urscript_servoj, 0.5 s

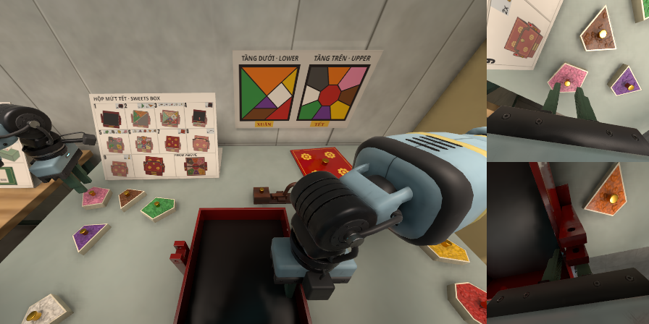R joints 133 32 -101 136 -75 77 -80, 288 -102 77, -19 0 -98, 1 -100 0, 24. L joints 130 66 -100 83 -86 88 -55, 541 484 77, 0 0 -100, -95 -33 0, 29. Torso joints 345. Base. Head 0 41. Camera 219 0 453, 75 0 -66, 0 -100 0
servoj([2.3292, 0.5590, -1.7568, 2.3784, -1.3050, 1.3521, -1.3928]) # right
rq_move(200) # right
servoj([2.2657, 1.1465, -1.7526, 1.4403, -1.4998, 1.5307, -0.9528]) # left
rq_move(189) # left
set_torso([0.345])
set_base([0.000, 0.000, 0.0000])
set_head([0.0010, 0.7242])

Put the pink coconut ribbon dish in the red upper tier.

servoj([2.2083, 1.1430, -1.7599, 1.4324, -1.5139, 1.4689, -0.9570]) # left
rq_move(196) # left
